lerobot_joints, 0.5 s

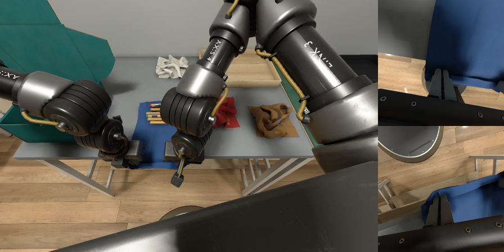R joints 108 -3 -117 138 -57 -20 59, 325 -33 10, 14 17 -97, 23 95 20, 2. L joints 102 15 -111 136 -66 -11 13, 364 109 11, 7 -9 -99, -26 -96 7, 2. Torso joints 629. Base. Head -14 55. Camera 120 -17 514, 56 -14 -82, -24 -97 0
{"right_j1.pos": 107.8, "right_j2.pos": -3.1, "right_j3.pos": -117.1, "right_j4.pos": 138.3, "right_j5.pos": -56.6, "right_j6.pos": -20.4, "right_j7.pos": 58.9, "right_grip.pos": 2, "left_j1.pos": 101.7, "left_j2.pos": 15.3, "left_j3.pos": -111.0, "left_j4.pos": 136.1, "left_j5.pos": -66.5, "left_j6.pos": -10.6, "left_j7.pos": 12.8, "left_grip.pos": 2, "t1.pos": 629.0, "forward.pos": 0.0, "left.pos": 0.0, "turn_left.pos": 0.0, "pan.pos": -13.9, "tilt.pos": 55.1}

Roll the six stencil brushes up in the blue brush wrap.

{"right_j1.pos": 107.1, "right_j2.pos": -3.3, "right_j3.pos": -117.4, "right_j4.pos": 138.1, "right_j5.pos": -56.5, "right_j6.pos": -20.9, "right_j7.pos": 58.9, "right_grip.pos": 3, "left_j1.pos": 101.0, "left_j2.pos": 15.3, "left_j3.pos": -111.3, "left_j4.pos": 136.4, "left_j5.pos": -66.5, "left_j6.pos": -11.4, "left_j7.pos": 13.0, "left_grip.pos": 4, "t1.pos": 629.0, "forward.pos": 0.0, "left.pos": 0.0, "turn_left.pos": 0.0, "pan.pos": -13.9, "tilt.pos": 55.1}
